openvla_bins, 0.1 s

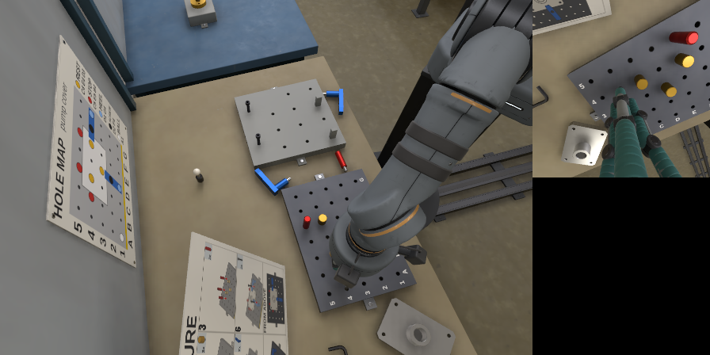R 163 184 659, 4 47 88, -50 -75 43, 14. Base. Camera 1606, -4 -47 -88

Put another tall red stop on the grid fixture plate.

128 129 130 128 128 128 1 128 128 128
